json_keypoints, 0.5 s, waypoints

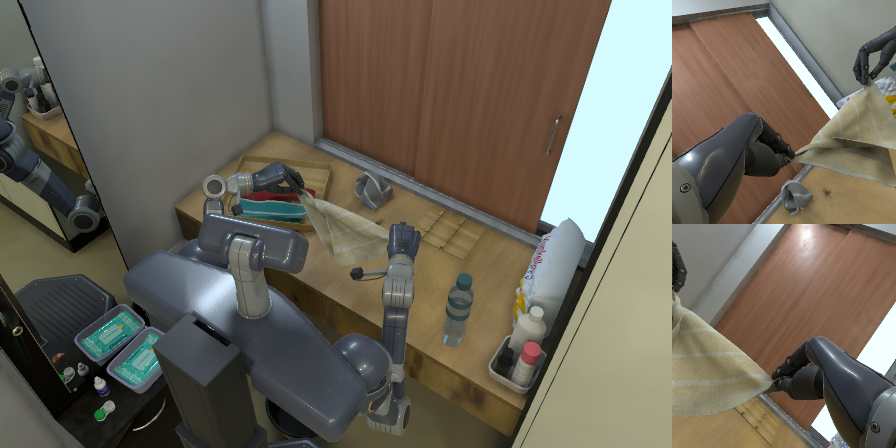R 526 -21 1087, 64 35 -68, 60 31 73, 0, tips 15 43 124, 25 49 125, 5 52 126, -13 47 122, -28 49 110. L 513 300 1089, 58 -46 -68, -54 41 -74, 0, tips 10 -46 123, 22 -45 124, 3 -54 128, -13 -47 122, -27 -49 110. Base. Camera -418 -543 2235, 55 42 -72, 60 -80 -1
{"right": {"points": [449.3, -63.9, 1168.4, 520.3, -24.5, 1079.5, 532.4, -18.3, 1094.1], "thumb": [14.5, 43.1, 124.5], "index": [24.8, 48.8, 125.2], "middle": [4.8, 52.4, 126.2], "ring": [-12.8, 47.3, 121.6], "little": [-28.0, 49.2, 109.7]}, "left": {"points": [443.4, 354.9, 1170.3, 507.5, 304.4, 1081.8, 518.3, 296.2, 1096.6], "thumb": [9.9, -45.8, 122.9], "index": [21.7, -45.5, 124.0], "middle": [3.2, -53.6, 127.9], "ring": [-12.9, -47.1, 121.8], "little": [-27.4, -49.3, 109.5]}, "base": [0.0, 0.0, 0.000]}

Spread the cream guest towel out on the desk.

{"right": {"points": [402.2, -45.5, 1128.4, 467.2, -17.0, 1031.1, 481.2, -11.2, 1044.2], "thumb": [17.6, 70.0, 112.4], "index": [18.9, 34.2, 118.9], "middle": [5.0, 43.0, 121.8], "ring": [-12.7, 47.3, 121.7]}, "left": {"points": [415.7, 352.1, 1129.1, 477.0, 312.1, 1033.6, 489.6, 304.2, 1047.0], "thumb": [18.2, -68.5, 112.3], "index": [19.1, -34.0, 118.9], "middle": [4.7, -41.1, 121.2], "ring": [-12.8, -47.0, 121.7], "little": [-27.5, -49.6, 109.5]}, "base": [0.0, -0.1, -0.001]}
